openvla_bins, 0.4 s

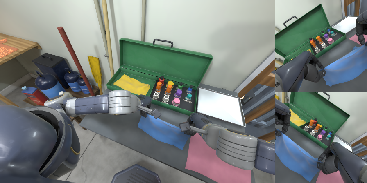R 211 163 492, -15 60 79, 30 -73 61, 0, tips 15 35 124, 17 50 124, 7 44 67, -10 42 59, -22 41 54. L 42 105 541, 14 70 70, -46 67 -58, 0, tips 16 -37 124, 17 -51 124, 7 -45 62, -10 -43 56, -22 -42 51. Base. Head 22 50. Camera 587, 0 -64 -77

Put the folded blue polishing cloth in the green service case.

128 112 114 128 128 128 0 128 128 128 128 128 128 128 128 128 128 128 128 128 128 128 126 114 112 128 128 128 0 128 128 128 128 128 128 128 128 128 128 128 128 128 128 128 128 128 128 128 128
